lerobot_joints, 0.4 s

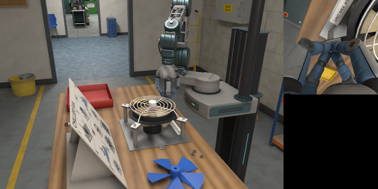R joints 41 -97 -10 135 0 55 70, 324 92 127, 0 -1 -100, 97 -26 0, 6, tips 0 -13 157, 13 0 158, 0 13 158, -13 0 158. Torso joints 598. Base. Camera 723 1159 597, -23 -90 -38, -97 25 -1
{"j1.pos": 41.2, "j2.pos": -97.0, "j3.pos": -9.7, "j4.pos": 134.9, "j5.pos": 0.4, "j6.pos": 55.1, "j7.pos": 70.3, "grip.pos": 4, "thumb_x.pos": 0.0, "thumb_y.pos": -12.7, "thumb_z.pos": 157.3, "index_x.pos": 12.7, "index_y.pos": 0.0, "index_z.pos": 157.8, "middle_x.pos": 0.0, "middle_y.pos": 12.7, "middle_z.pos": 157.6, "ring_x.pos": -12.6, "ring_y.pos": 0.0, "ring_z.pos": 157.9, "t1.pos": 597.5, "forward.pos": 0.0, "left.pos": 0.0, "turn_left.pos": 0.0}

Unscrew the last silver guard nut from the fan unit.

{"j1.pos": 51.2, "j2.pos": -105.4, "j3.pos": -3.4, "j4.pos": 129.7, "j5.pos": 0.0, "j6.pos": 53.7, "j7.pos": 123.5, "grip.pos": 3, "thumb_x.pos": 0.0, "thumb_y.pos": -11.7, "thumb_z.pos": 157.4, "index_x.pos": 11.5, "index_y.pos": 0.0, "index_z.pos": 157.0, "middle_x.pos": 0.0, "middle_y.pos": 12.1, "middle_z.pos": 156.7, "ring_x.pos": -11.4, "ring_y.pos": 0.0, "ring_z.pos": 157.5, "t1.pos": 597.4, "forward.pos": 0.0, "left.pos": 0.0, "turn_left.pos": 0.0}
